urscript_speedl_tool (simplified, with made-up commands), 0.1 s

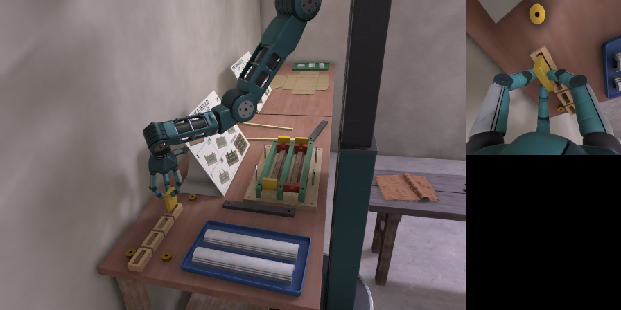R -260 608 904, -1 100 0, 25 0 -97, 21, tips 0 -20 153, 14 8 153, -18 10 153. Base. Camera 701, -4 47 88, 100 8 0

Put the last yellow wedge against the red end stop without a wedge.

speedl(in_tool([0.056, -0.004, -0.086, 0.03, 0.02, -0.30]), a=5)
rq_move(245)
set_thumb([0.000, 0.000, 0.000])
set_index([0.000, 0.000, 0.000])
set_middle([0.000, 0.000, 0.000])
set_base([0.000, 0.000, 0.00])
